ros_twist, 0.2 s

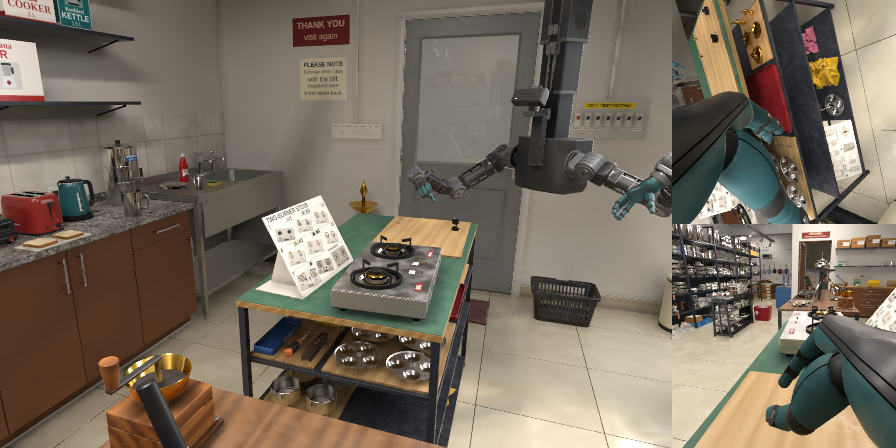R 634 -129 1042, -16 66 -74, 75 56 34, 12, tips 15 28 125, 15 66 125, 6 44 75, -10 40 66. L 346 641 1105, 71 29 -64, -3 92 38, 96, tips 15 12 123, 21 -106 124, 4 -106 125, -13 -107 122. Base. Camera 2041 1554 1496, -45 -86 -26, -89 46 0

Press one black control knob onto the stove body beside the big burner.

right_twist: {linear: {x: 0.000, y: 0.000, z: 0.000}, angular: {x: 0.00, y: 0.00, z: 0.00}}
right_gripper: {position: 0.012}
right_thumb: {thumb_x: 0.000, thumb_y: 0.000, thumb_z: 0.000}
right_index: {index_x: 0.000, index_y: 0.000, index_z: 0.000}
right_middle: {middle_x: 0.000, middle_y: 0.000, middle_z: 0.000}
right_ring: {ring_x: 0.000, ring_y: 0.000, ring_z: 0.000}
left_twist: {linear: {x: 0.000, y: 0.000, z: 0.000}, angular: {x: 0.00, y: 0.00, z: 0.00}}
left_gripper: {position: 0.096}
left_thumb: {thumb_x: 0.000, thumb_y: 0.000, thumb_z: 0.000}
left_index: {index_x: 0.000, index_y: 0.000, index_z: 0.000}
left_middle: {middle_x: 0.000, middle_y: 0.000, middle_z: 0.000}
left_ring: {ring_x: 0.000, ring_y: 0.000, ring_z: 0.000}
cmd_vel: {linear: {x: -0.045, y: -0.039}, angular: {z: 0.06}}
